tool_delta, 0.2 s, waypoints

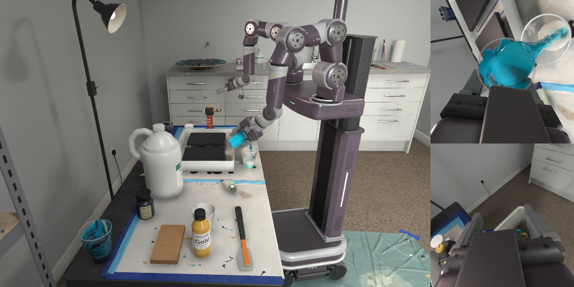R 42 436 1831, -67 46 58, 66 0 75, 86. L 85 505 1166, -60 70 38, 45 69 -57, 63. Base. Camera 648, -1 41 91, 100 2 0

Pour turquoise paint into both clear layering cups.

R501500500 L500500500500500500498 B500500500
